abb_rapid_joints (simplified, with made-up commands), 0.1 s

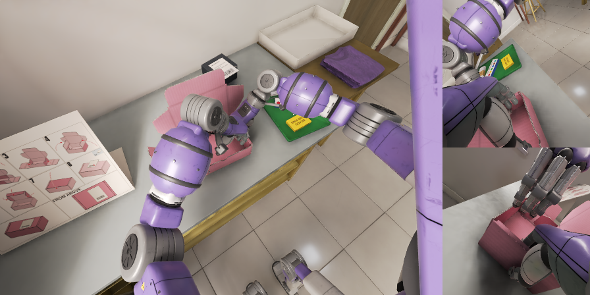R joints 79 35 -50 67 93 -75 -75, 564 -159 823, 6 4 -100, 0 100 4, 3, tips 16 40 123, 22 59 125, 4 58 124, -13 56 119. L joints 86 10 -55 86 64 -88 -30, 499 -70 916, 7 18 -98, -1 98 18, 73, tips 15 -3 124, 21 -91 126, 4 -91 125, -12 -92 122. Torso joints 418. Base. Camera 243 101 1453, 44 -24 -87, -56 -83 -6
T_ROB_R: MoveAbsJ [78.8,34.7,-50.3,66.9,92.6,-75.1,-75.0], v10, fine, tool0;
T_ROB_R: g_MoveTo 3.4;
T_ROB_R: Set_thumb [16.2,40.1,122.5];
T_ROB_R: Set_index [21.8,59.3,125.0];
T_ROB_R: Set_middle [4.2,57.8,123.6];
T_ROB_R: Set_ring [-12.6,55.8,118.7];
T_ROB_L: MoveAbsJ [85.5,9.5,-54.8,86.5,64.4,-87.6,-29.8], v10, fine, tool0;
T_ROB_L: g_MoveTo 73.0;
T_ROB_L: Set_thumb [14.8,-2.8,124.1];
T_ROB_L: Set_index [21.1,-90.6,125.6];
T_ROB_L: Set_middle [4.3,-91.0,125.3];
T_ROB_L: Set_ring [-12.3,-91.6,121.7];
Set_torso [417.9];
Set_base [0.0,0.0,0.0];

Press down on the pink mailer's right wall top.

T_ROB_R: MoveAbsJ [78.8,34.7,-50.3,66.7,92.7,-75.1,-75.3], v10, fine, tool0;
T_ROB_R: g_MoveTo 0.0;
T_ROB_R: Set_thumb [15.2,61.3,112.5];
T_ROB_R: Set_index [20.3,44.0,118.8];
T_ROB_R: Set_middle [4.4,50.6,119.9];
T_ROB_R: Set_ring [-12.1,52.3,117.1];
T_ROB_L: MoveAbsJ [87.5,4.7,-56.8,79.6,65.0,-87.3,-35.8], v300, fine, tool0;
T_ROB_L: g_MoveTo 73.2;
T_ROB_L: Set_thumb [14.9,-2.5,124.0];
T_ROB_L: Set_index [21.1,-91.0,124.9];
T_ROB_L: Set_middle [4.3,-91.3,125.3];
T_ROB_L: Set_ring [-12.4,-91.4,121.7];
Set_base [0.1,0.1,0.0];
